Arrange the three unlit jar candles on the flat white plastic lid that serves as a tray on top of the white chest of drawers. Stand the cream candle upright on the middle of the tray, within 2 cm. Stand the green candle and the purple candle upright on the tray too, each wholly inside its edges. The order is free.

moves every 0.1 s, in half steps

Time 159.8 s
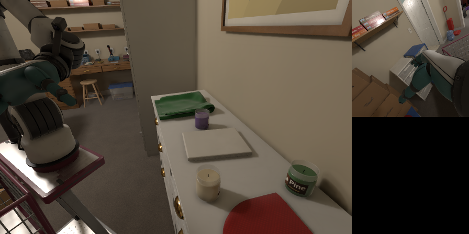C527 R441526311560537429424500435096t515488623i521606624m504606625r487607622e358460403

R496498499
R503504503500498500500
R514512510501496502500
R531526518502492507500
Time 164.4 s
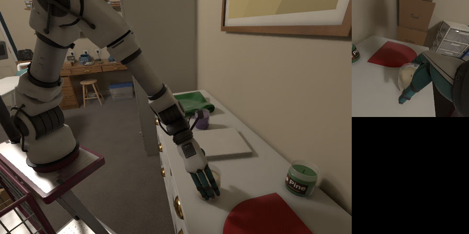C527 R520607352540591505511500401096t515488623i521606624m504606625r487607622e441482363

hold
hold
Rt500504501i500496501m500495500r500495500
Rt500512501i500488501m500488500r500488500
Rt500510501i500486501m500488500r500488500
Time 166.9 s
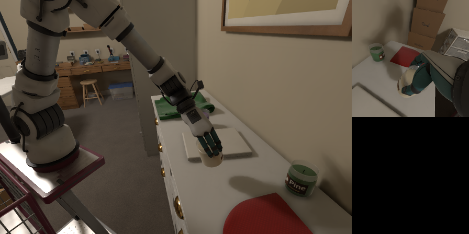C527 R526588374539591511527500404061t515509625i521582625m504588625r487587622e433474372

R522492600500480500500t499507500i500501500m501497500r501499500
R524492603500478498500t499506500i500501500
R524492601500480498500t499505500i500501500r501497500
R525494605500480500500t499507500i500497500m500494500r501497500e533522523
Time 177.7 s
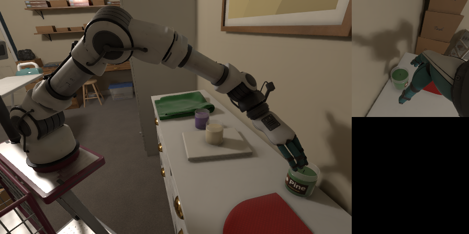C527 R580589357545589510522500402096t515488623i521605625m504606625r487607622e463504363

R538518462
R522518485
R509508496
R500502498
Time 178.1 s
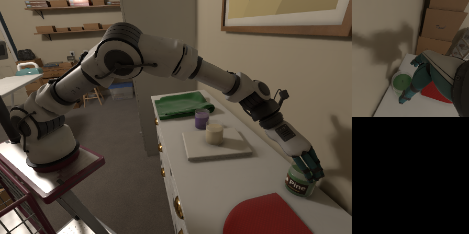C527 R587593352546588510520501402096t515488623i521605625m504606625r487607622e467511362

hold
hold
R504510501500502500500
R512528503
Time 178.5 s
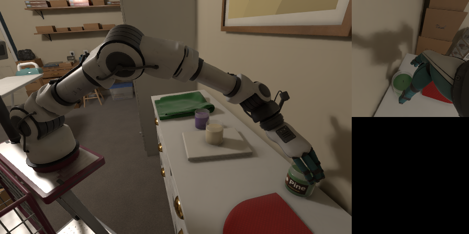C527 R588595352546588510519501402096t515488623i521605625m504606625r487607622e467512362

R521548507
R525558508498500500500
R523552508
R514532503
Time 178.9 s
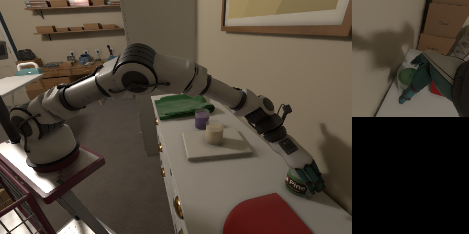C527 R593607353546588509519500402096t515488623i521605625m504606625r487607622e473523364

R504514501
hold
R498496500
Rt500510501i500495501m500494500r500494500
Rt500516501i500488501m500488500r500488500
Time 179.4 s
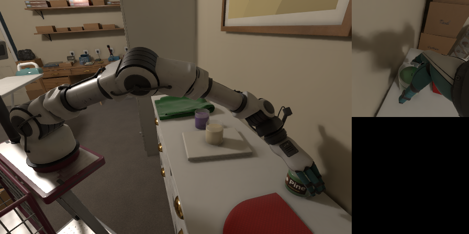C527 R593608353546588509519500402096t515490624i521603625m504605625r487606622e474525365

Rt500514501i500497501m500488500r500488500
Rt500512500i500505498m500488500r500489500
Rt500501500i500507499m500493500r500494500
Rt500508500i500493501m499500500r500499500
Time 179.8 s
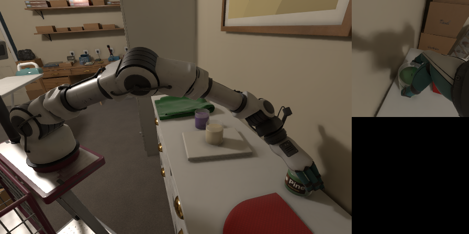C527 R593608353546588509519500402078t515503624i521602625m504590625r487591622e474525365

Rt501521499i500485502m500499500
Rt502533497i500480502m500495500
Ri500486501m500492499
Rt501533495i500487500m500488499r500497500
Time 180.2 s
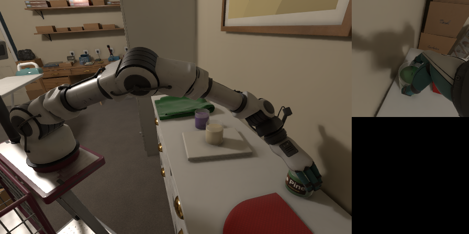C527 R593608353546588509519500402068t515508625i521591627m504591625r487592622e474525365

hold
hold
hold
R496480499
R496462501
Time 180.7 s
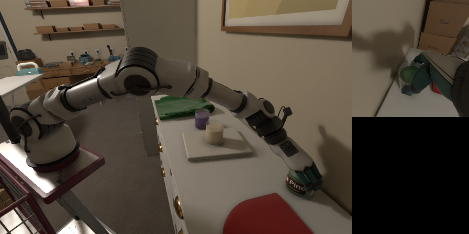C527 R593607353546588509519500402067t515509625i521590626m504592625r487590622e474525365

R491436512500502500500
R481418526500504500500t502531494m501487499r500496500
R466420547500506500500
R452436566500506500500t502530495i499490500e475446525
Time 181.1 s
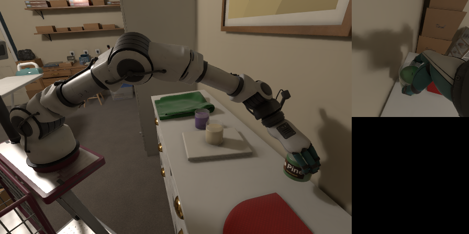C527 R590593359546588508517500401067t515509625i521590626m504592625r487589622e470515367

R446460577500508500500t502528495i499491500m500488499
R442476584500510500500t501526496i499492500m500489499
R440488590500510502500t501524497i500493501
R441492586500510502500t500521498i500495501m501490500
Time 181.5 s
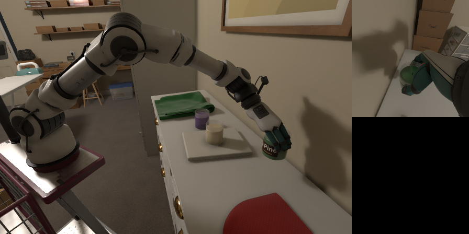C527 R578588377547588505510500400068t515509625i521591626m504592625r487589622e465505375

R441492588500508500500t500519498i500495501r501498500
R439494588500508500500i500495500
R439498588500508502500t501522498i500494501
R442506582500508502500t501525497i500492500m500489499r500497500
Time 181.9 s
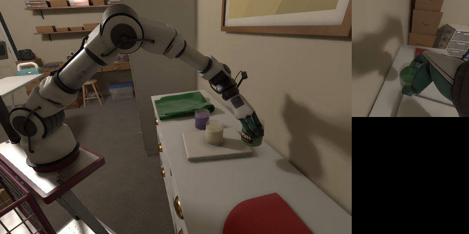C527 R566588395547588501504500400068t515508624i521591626m504592625r488589622e462499385

R450520574500506500500t501526496
R461532556500506500500t501531495i499488500m500486499
R478536530r500496500e515522514
R491528510t501529495i499489500
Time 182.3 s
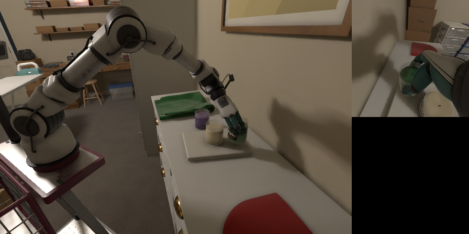C527 R559595407547588499500499400067t515509625i521590626m504592625r487588622e463501392

R496512499t501528496i500490500r501497500
R496500501t501526496i500491500m501487499
Rt501525497i500492500
Rt500523497i499493500m501488499
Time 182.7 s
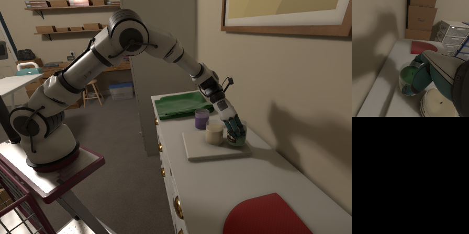C527 R558598408547588499500499400067t515509625i521590626m504592625r487588622e464502392

Rt500522497i499494500r500498500
Rt500521498
Rt500520498i500495501m501489500
R497494497m501489499
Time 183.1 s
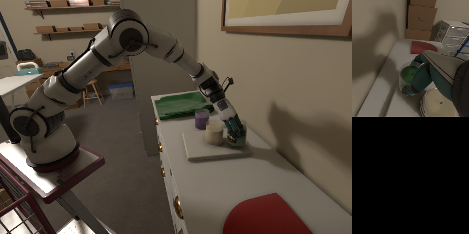C527 R558598408547588499500499400068t515508624i521591626m504592625r487588622e464502392

Rr501498500
Rt500523497i499492500m500488499
Rt500526496i499491500m500487499r501497500
Rt501527496
R498500500t501526497m501487499
R498514500t500525497
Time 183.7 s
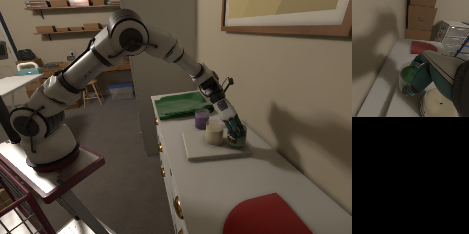C527 R558598407547588499500499400067t515509624i521590626m503592625r487588622e464502392

R498522501
R498518501t500523497i500493500m501488499r500498500
R498510501
Rt500522497i500494500
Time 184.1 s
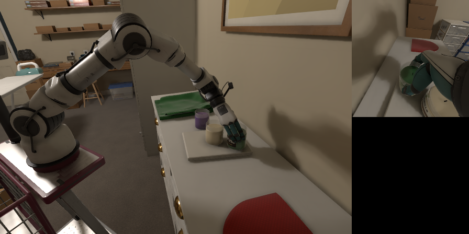C527 R559603408547588499500499400067t515508624i521590625m504592625r487589622e466505393

Ri499494501
Rt500521498
Rm501489499
R498498500t500510500i500497500m500494500r500499500
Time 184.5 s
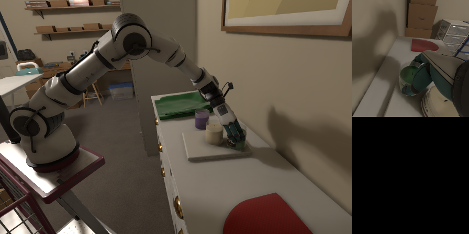C527 R559603408547588499500499400068t515508624i521591626m504592625r487588622e466505393

Rt500501500i500500499m500500501r500501500
Rt500498500i500502500m500502500r500502500
Rt499497500i500504500m500504500r500505500
Rt499486499i500510500m500510499r500510500
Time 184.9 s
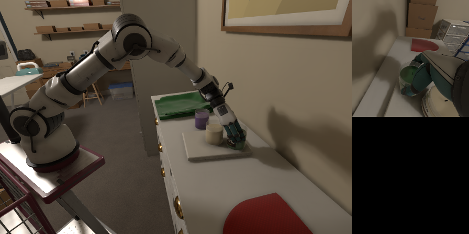C527 R559603408547588500500500400073t515506624i522594626m504594626r487591622e466505393

Rt500482499i500514498m500513500r500511500
Rt500487499i499512497m500508500r500509500
Ri499507497m500502500r500506500
hold
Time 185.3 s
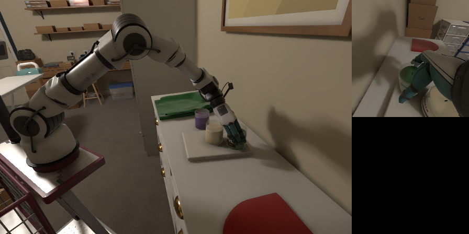C527 R559603408547588499500499400096t515489623i521607624m504605625r487603622e466505393

Rt500501500i500502499m500499500
hold
Ri500502499
hold
Ri500501499
hold
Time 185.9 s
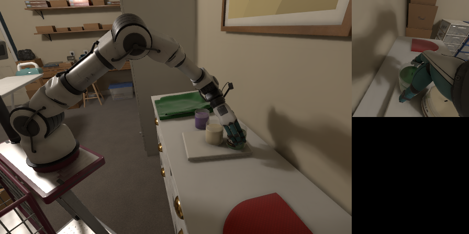C527 R559603408547588499500499400096t515490623i521606624m504604625r487604622e466505393

R496488499t500498500m500502500r501502500
R490474500
R480450507500498500500t500498500r500502500
R467430516500496500500i500503499
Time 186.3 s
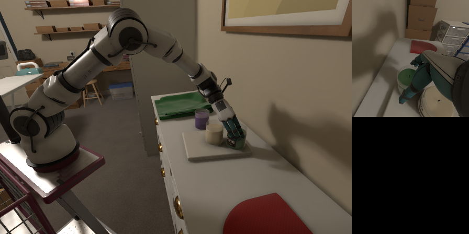C527 R556596409547588500501500400096t514488623i521604625m504606625r488607622e463501393

R453422531500488500500i500502499
R440432549500476502500
R436448558500468502500
R437464563500466502500
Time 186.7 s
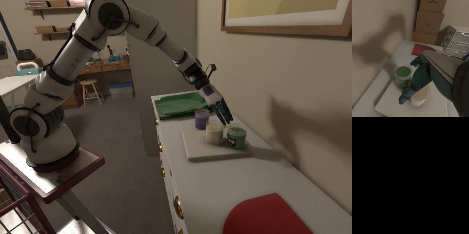C527 R544584420546589508519499402096t515488623i521602625m504606625r487607622e452488393

R441478563499464504500e462466497
R443484564499462504500e467470494
R446484561500462502500
R445486563501464502500
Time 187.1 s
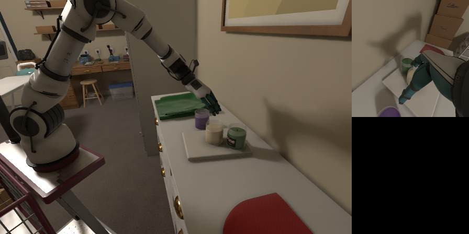C527 R532581434540590519545499411096t515488623i521602625m504606625r487607622e443481393

R444494566501464504500
R447504573499464504500
R459522572500466502500
R481546561500470502500
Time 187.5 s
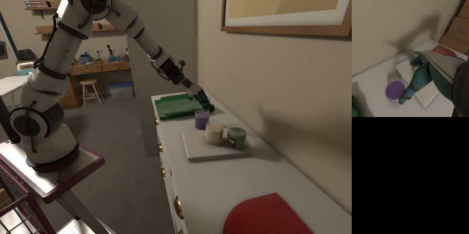C527 R523584450532591528566500425096t515488623i521602625m504606625r487607622e440478395

R498552543500480502500e540532512
R504542524502490500500e537530507
R504524509
hold
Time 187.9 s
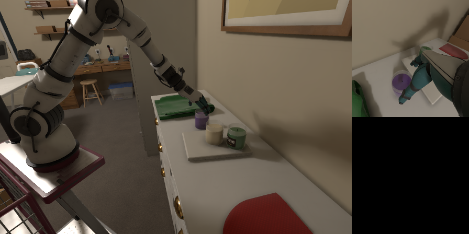C527 R524593455529591531572501430096t515488623i521602625m504606625r487607622e446484397

R498498500
hold
hold
R503512505
R508528510
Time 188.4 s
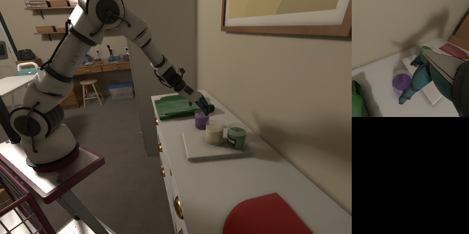C527 R524594455529591531572501430096t515488623i521602625m504606625r487607622e448485398

R513548516
R514558518
R515550516
R509532513
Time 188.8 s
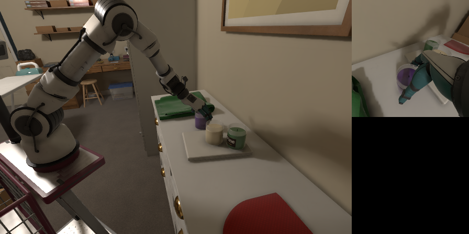C527 R528606459529591531572501430096t515488623i521602625m504606625r487607622e455493403

R502514507e517520504
R498504501i501505499
hold
Rt500508502i500502500m500494500r500494500
